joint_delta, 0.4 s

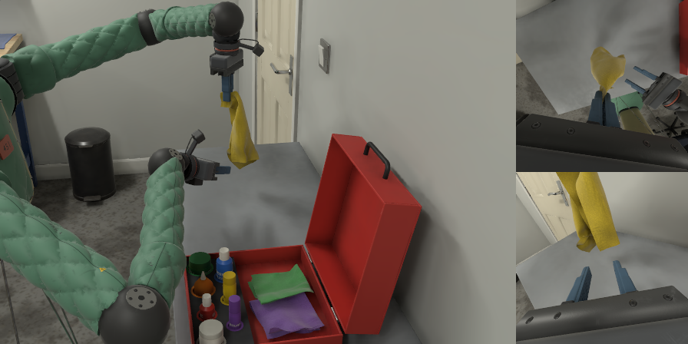R joints 67 45 -80 133 -160 51 -123, 669 30 141, 67 64 -38, 71 -70 6, 40. L joints 99 41 -80 109 101 -102 38, 707 128 308, 0 0 -100, -53 -85 0, 2. Torso joints 602. Base. Camera 532 -1376 831, 15 88 -45, 99 -17 1

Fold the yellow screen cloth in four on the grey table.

R487495511490465481498497 L513502489508511511677498 B500500500
